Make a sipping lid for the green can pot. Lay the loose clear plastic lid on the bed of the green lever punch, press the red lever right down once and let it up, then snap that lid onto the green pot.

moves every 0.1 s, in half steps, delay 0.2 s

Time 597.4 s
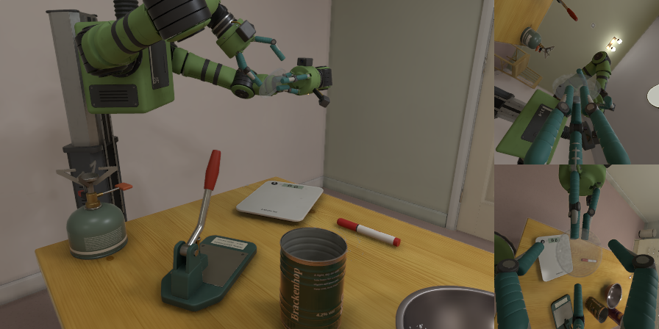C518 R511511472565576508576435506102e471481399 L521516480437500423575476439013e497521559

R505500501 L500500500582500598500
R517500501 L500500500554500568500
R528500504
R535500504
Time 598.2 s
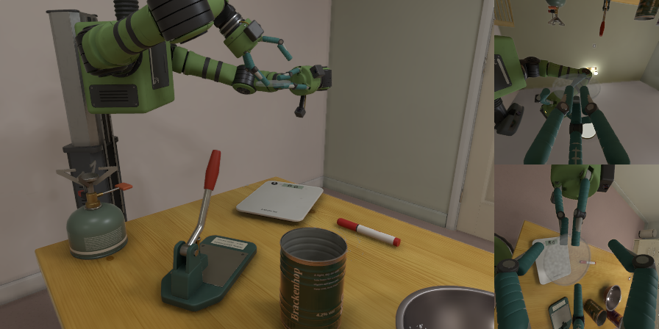C518 R516512473564576508576435506102e473482400 L521517480437500422567550446013e498519561

R503498501501500497500
hold
hold
hold
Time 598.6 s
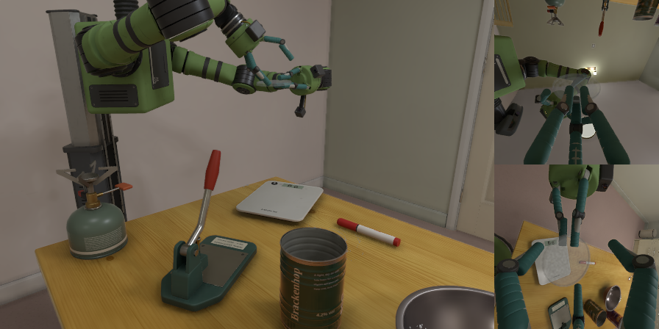C518 R517511473565576508576435506102e472481400 L522516480438500422568550446013e498519561

R504500500
R507500500
hold
R507500500
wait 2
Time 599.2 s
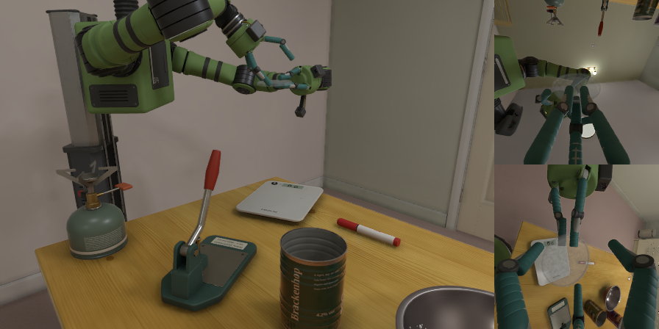C518 R517511473565576508575435506102e472481400 L522516480438499421568550446013e498519561

hold
R503500501502500499494
hold
hold
hold
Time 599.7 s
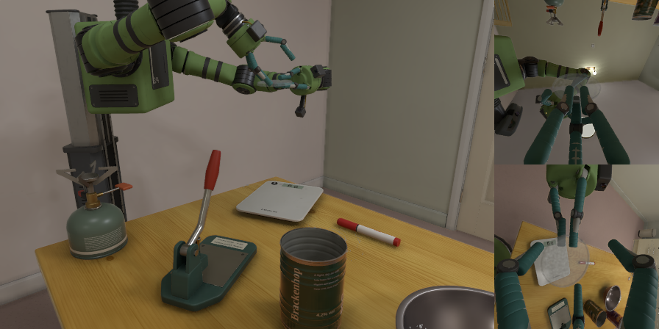C518 R518511473565576508576435506102e472481400 L522516480438499421568550446013e498519561

hold
hold
R504498502502498499507 L493500497499504498540
L493500497499504498540
L493500497499504498540
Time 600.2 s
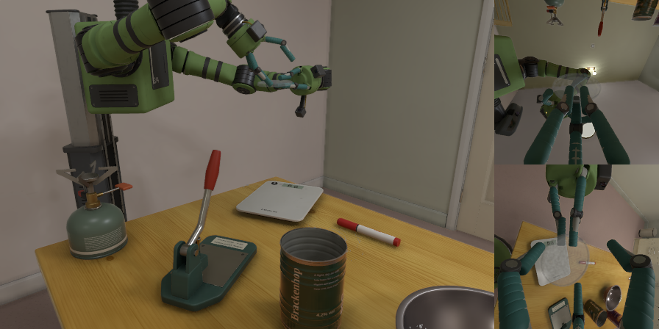C518 R518512472565576508576435505099e472481400 L522516480438500421568550446013e498519561

R500500500500500500500 L498500501500502500540
L517500520500502500540
R495500496 L529500545500500500540
R483502475 L523500573500500500526
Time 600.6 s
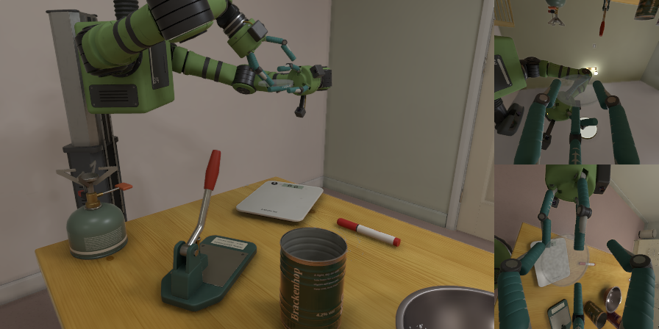C518 R518511473565576509575435505099e472481400 L521517480437500423567550445076e498518561

R472504445500504500500 L499500592
R475512408500514500500 L467500604e472532610
R485520378498524501500 L443498604
R502530359498532501500 L448498577
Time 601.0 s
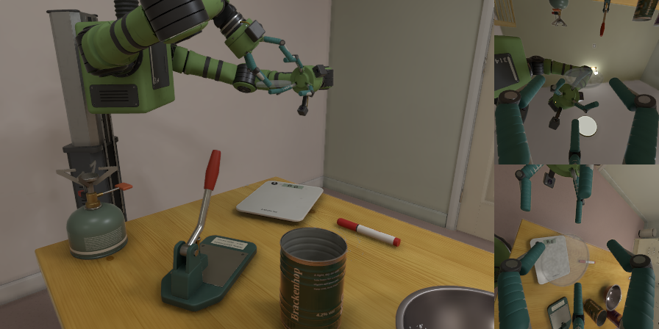C518 R516512469565576508575435505099e470482397 L524517490437500422567550445102e498517564

R513534350498538501500 L468500547
R517538345498540501500
R519538342499542503500
R519538342499540503500
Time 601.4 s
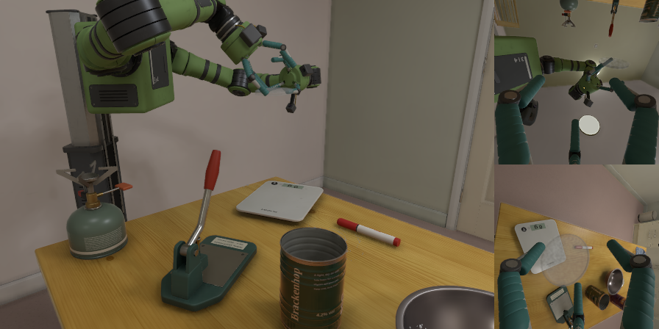C518 R516516445565576496575435491099e454488384 L517516502437500422567550445102e492522581

R519536344499540503500
R517536345498540501500
R517536345497540502500
R519536344497540502500
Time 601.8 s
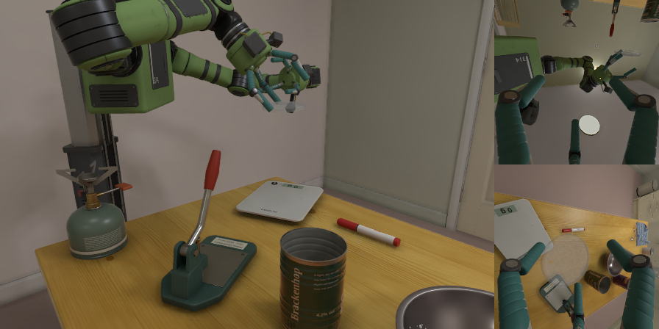C518 R519521425562577484573436477099e444491379 L517516502437500422567550445102e492522581

R519536344498540501500
R519534344498540501500
R517536345498540501500
R515536346498538501500
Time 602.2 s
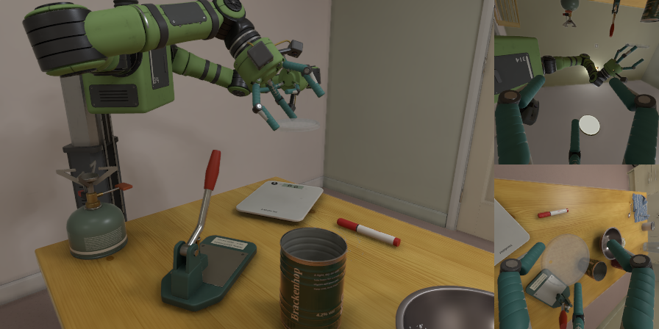C518 R522528398556577470567436461099e434494376 L517516502437500423567550445102e492522581

R512540353498536501500e487502498 Le500500500
R507544360498532501500
R502548371497526499500
R494552385497518499500
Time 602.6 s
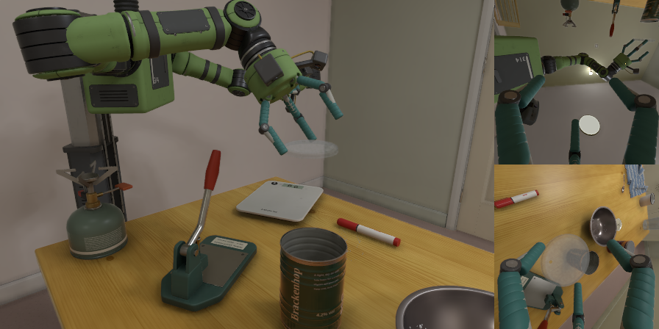C518 R524533378549578460560437451099e432495376 L517516502437500422567550445102e492522581

R489558397499512498500
R485560409
R482562415
R481562421
